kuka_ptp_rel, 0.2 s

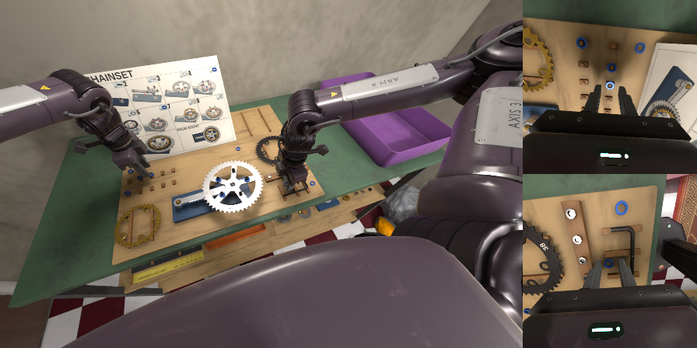R joints 116 50 -127 124 -68 5 -111, 390 -213 877, 0 0 -100, -100 0 0, 30. L joints 108 30 -123 74 -72 22 43, 584 234 904, -1 0 -100, 100 0 -1, 31. Torso joints 688. Base. Camera 124 -24 1387, 53 -19 -83, -33 -94 0

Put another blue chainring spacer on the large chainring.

R: PTP_REL {A1 -0.80, A2 -0.19, A3 -0.33, A4 -0.32, A5 0.61, A6 -0.77, A7 -0.17}
L: PTP_REL {A1 0.02, A2 0.03, A3 0.01, A4 0.06, A5 -0.01, A6 -0.03, A7 0.03}
